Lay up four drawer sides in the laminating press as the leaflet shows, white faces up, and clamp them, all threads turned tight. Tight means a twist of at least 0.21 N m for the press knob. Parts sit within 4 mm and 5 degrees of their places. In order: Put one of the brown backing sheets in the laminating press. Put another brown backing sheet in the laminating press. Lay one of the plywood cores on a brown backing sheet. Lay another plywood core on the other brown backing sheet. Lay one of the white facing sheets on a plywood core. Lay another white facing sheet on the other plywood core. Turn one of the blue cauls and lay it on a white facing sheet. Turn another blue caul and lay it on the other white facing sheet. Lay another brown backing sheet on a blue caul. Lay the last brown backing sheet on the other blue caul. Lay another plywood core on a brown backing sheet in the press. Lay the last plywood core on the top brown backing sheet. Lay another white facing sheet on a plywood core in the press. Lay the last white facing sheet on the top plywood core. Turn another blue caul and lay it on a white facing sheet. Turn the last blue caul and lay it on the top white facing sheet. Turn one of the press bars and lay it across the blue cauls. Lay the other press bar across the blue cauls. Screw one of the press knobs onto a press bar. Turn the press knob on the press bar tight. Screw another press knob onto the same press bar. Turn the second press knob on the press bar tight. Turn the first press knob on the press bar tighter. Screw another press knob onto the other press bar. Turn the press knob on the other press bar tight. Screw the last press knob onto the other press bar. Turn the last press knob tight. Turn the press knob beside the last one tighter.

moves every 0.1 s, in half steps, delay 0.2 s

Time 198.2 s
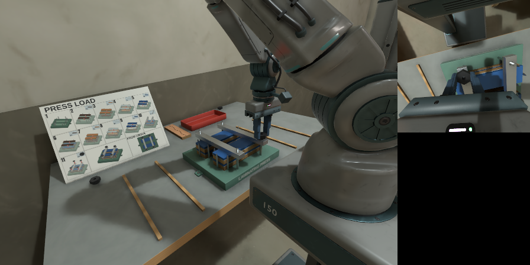C525 R546574392500600500407500464030e501456345

R500498502500556498500
hold
R500498502500502500500
hold
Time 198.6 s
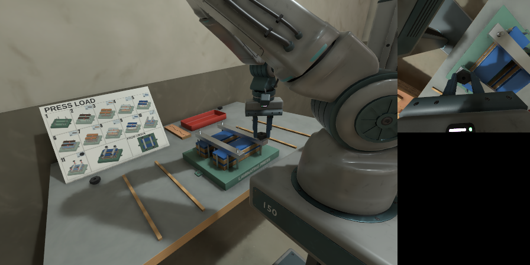C525 R546574392500600500402500518030e493464345

hold
R500500500500500500500
hold
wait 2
R500500500500500500500
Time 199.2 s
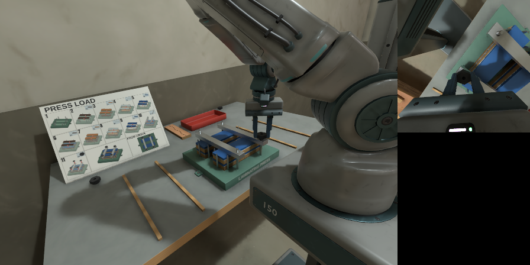C525 R546574392500600500402500520030e493464345

hold
hold
hold
R500500500500500500513
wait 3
R500500500500494500500
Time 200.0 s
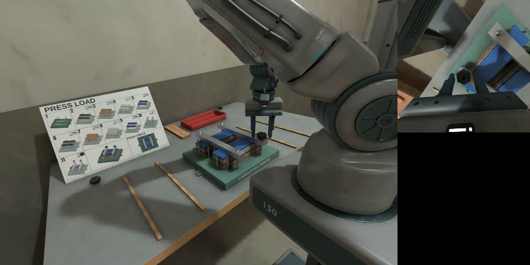C525 R546574392500600500402500520043e493464345

R500498500500458500500
R500498502500416500500
R502498502500392500500
R502498500500388500500
R500498500500386500500
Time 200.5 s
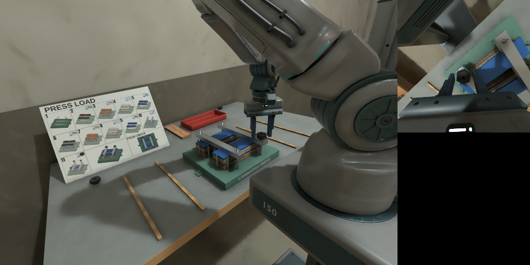C525 R546574393500600500400500491043e496460345

R500500498500386500500
R500500500500388500500
R500500500500388500500
R500500500500388500500
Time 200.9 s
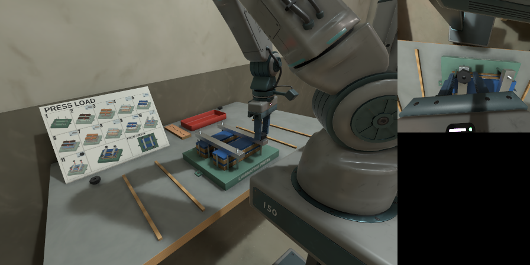C525 R546574393500600500438500421043e507451346

R500500500498388500500
R500498500498388500500
R500498500500386500500
R500500500500386500500
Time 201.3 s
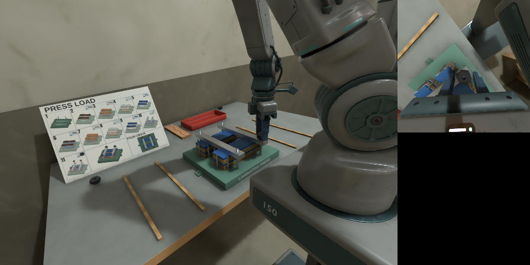C525 R546574393500600500513500401043e519445347

R500500498500388500500
R500500500500388500500
R500500500498388500500
R500500500498388500500
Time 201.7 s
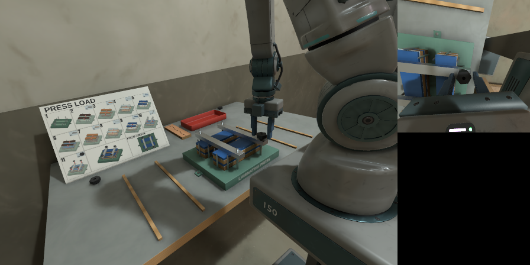C525 R546574393500600500581500441043e529441348

R500500500500388502500
R500500500500388502500
R500500498500388500500
R498500500500388500500
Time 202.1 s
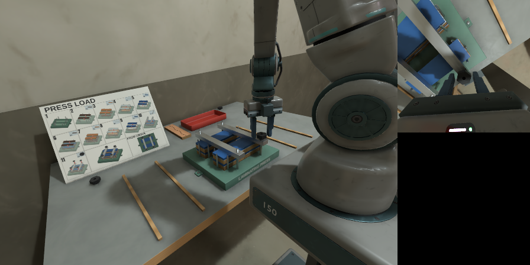C525 R546574393500600500598500518043e537439350

R500500500498388500500
R502500500498388500500
R500500500500388500500
R500500500500388502500
